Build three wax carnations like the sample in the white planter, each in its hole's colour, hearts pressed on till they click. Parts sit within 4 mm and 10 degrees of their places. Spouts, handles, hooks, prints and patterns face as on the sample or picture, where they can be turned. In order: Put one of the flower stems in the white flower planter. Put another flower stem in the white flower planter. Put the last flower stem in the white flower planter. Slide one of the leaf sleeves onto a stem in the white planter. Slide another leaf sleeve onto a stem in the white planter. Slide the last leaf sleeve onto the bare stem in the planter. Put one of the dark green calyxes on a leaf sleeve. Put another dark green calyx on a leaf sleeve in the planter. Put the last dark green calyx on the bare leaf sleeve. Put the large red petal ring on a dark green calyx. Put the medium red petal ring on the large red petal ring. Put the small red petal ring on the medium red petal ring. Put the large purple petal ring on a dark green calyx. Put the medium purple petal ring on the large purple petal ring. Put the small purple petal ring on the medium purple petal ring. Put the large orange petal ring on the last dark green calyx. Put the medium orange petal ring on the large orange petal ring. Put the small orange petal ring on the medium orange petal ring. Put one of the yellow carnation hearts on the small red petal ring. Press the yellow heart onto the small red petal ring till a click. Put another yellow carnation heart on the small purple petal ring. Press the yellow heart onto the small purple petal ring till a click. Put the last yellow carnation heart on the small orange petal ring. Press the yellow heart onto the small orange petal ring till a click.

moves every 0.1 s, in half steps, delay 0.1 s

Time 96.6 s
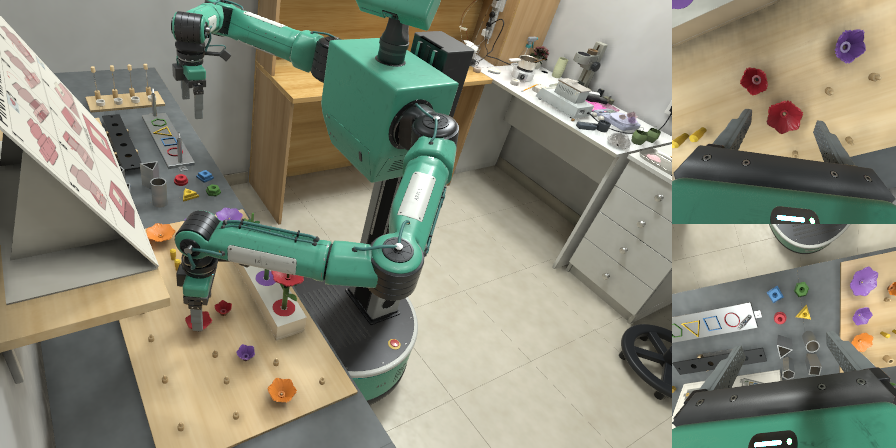C538 R423664571500600500550500413110e425628662 L458710431501600500502500400084e551651420

hold
hold
hold
L500512500500500500474
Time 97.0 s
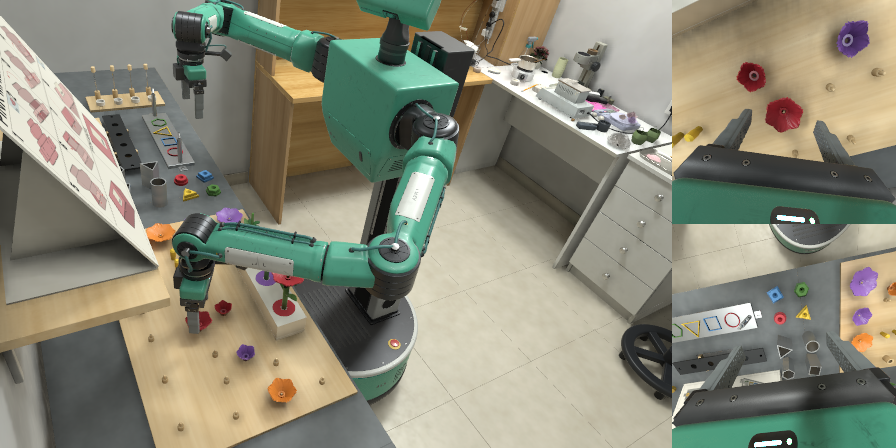C538 R424664571500600500550500413110e425628662 L457712430500600500501500400084e549652420

L500524500
L502526501e492506504
L501522503
L501512503
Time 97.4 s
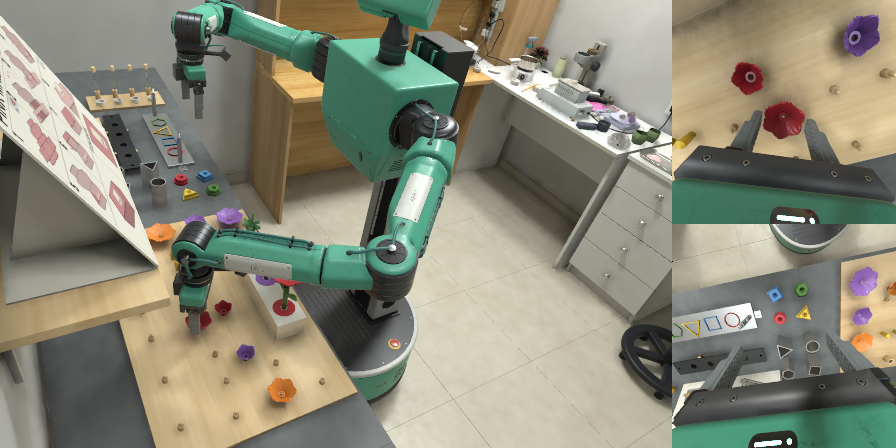C538 R423664571500600500550500413110e425628662 L456717430500600500501500400058e549653421

L502502501
hold
hold
L502498501502502501494
hold
